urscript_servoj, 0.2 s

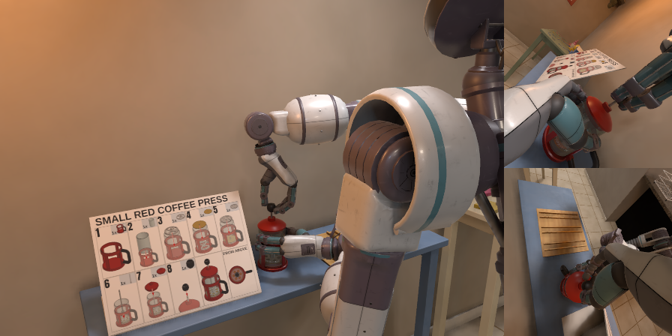R joints 109 -3 -93 78 96 -102 -156, 633 238 209, 18 30 -94, -51 -79 -35, 23, tips 22 37 153, 34 81 154, 9 80 155. L joints 20 8 -28 111 -76 -90 160, 623 236 107, 93 34 -13, 35 -94 1, 81, tips 22 -9 153, 30 -107 155, 6 -112 155. Torso joints 495. Base. Camera -525 583 699, 93 -23 -29, -25 -97 -3
servoj([1.9032, -0.0441, -1.6271, 1.3696, 1.6711, -1.7746, -2.7209]) # right
rq_move(205) # right
set_thumb([0.022, 0.037, 0.153]) # right
set_index([0.034, 0.081, 0.154]) # right
set_middle([0.009, 0.080, 0.155]) # right
servoj([0.3505, 0.1474, -0.4869, 1.9384, -1.3295, -1.5657, 2.7856]) # left
rq_move(82) # left
set_thumb([0.022, -0.009, 0.153]) # left
set_index([0.030, -0.107, 0.155]) # left
set_middle([0.006, -0.112, 0.155]) # left
set_torso([0.495])
set_base([0.000, 0.000, 0.0000])

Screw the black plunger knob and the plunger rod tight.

servoj([1.9045, -0.0451, -1.6286, 1.3692, 1.6699, -1.7755, -2.7135]) # right
rq_move(203) # right
set_thumb([0.021, 0.035, 0.153]) # right
set_index([0.034, 0.078, 0.155]) # right
set_middle([0.009, 0.082, 0.154]) # right
rq_move(113) # left
set_thumb([0.023, -0.028, 0.152]) # left
set_index([0.030, -0.093, 0.154]) # left
set_middle([0.007, -0.107, 0.154]) # left
set_base([0.000, 0.000, 0.0001])
